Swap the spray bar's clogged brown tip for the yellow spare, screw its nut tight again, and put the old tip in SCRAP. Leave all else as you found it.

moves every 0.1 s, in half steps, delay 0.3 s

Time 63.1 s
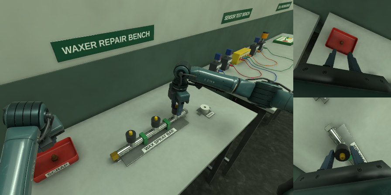C537 R536620387500600500546500411049e605575358 L417603324465589530566500575036e456581241

R500502500500388500500
R500500500502388501500
R500498500502388501500
R500500500500388500500
R500502500499390502500
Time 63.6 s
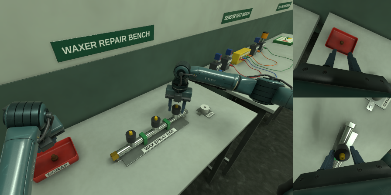C537 R536620387500600500598500481049e605573358 L417603324465589530566500575036e456581241

R500500500499390502500
R501498498502388501500e500496503
R500500500502388501500
R500502500500388500500
R500500500499388502500
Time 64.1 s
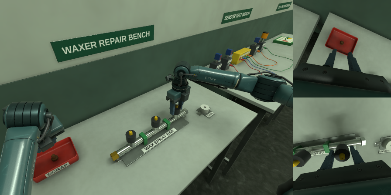C537 R536620387500600500562500578049e606570359 L417603324465589530566500575036e456581241

R498500499499388502500
R500500500500388500500
R500500500502388501500
R500500500499388502500
R502500501499390502500
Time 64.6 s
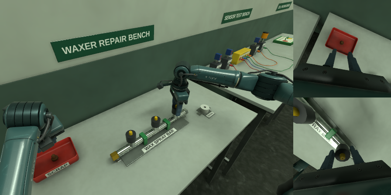C537 R536620387500600500467500595049e606569359 L417603324465589530566500575036e456581241

R500500500499390502500
R500500500502388501500
R500500500502388501500
R500500500500396500460
R500500500500434500460
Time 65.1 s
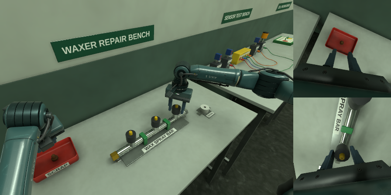C537 R536620387500600500406500534049e606567360 L417603324465589530566500575036e456581241

R500500500500474500460
R500500500500496500460
R500500500500510500500
R500500500500546500500
R500500500500584500500
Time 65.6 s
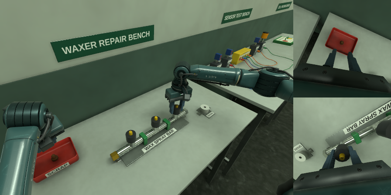C537 R536620387500600500406500465041e606566360 L417603324465589530566500575036e456581241

R500500500500604500500
R500500500498610499500
R500500500498612499500e500512497
R500500500498612499500
R500500500498612499500
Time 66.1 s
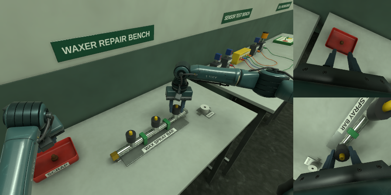C537 R536620387500600500401500514040e606567360 L417603324465589530566500575036e456581241

R501500498498612499500
R501500498498612499500
R501498498498610499500
R501498498497610498500
R501498498497612498500
